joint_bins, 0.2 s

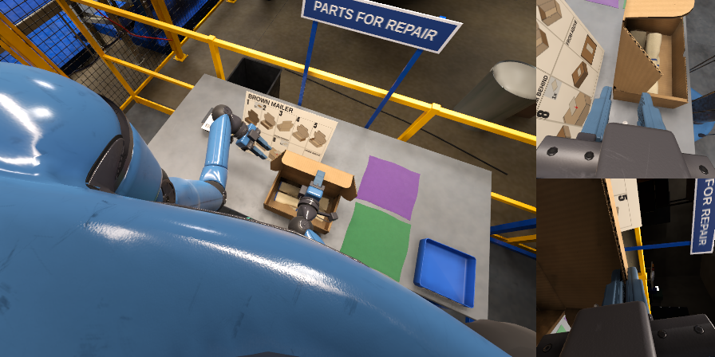R joints -53 -17 105 -75 -54 -8, 443 -17 271, 98 0 -22, 22 0 98, 7. L joints 23 13 80 48 -109 -103, 481 218 213, 1 -77 -64, -100 -1 0, 36. Torso joints 840. Base. Camera 82 25 962, 36 16 -92, 42 -91 0

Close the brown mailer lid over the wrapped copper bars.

125 130 107 85 127 169 24 128 128 128 128 128 128 98 128 128 128 128
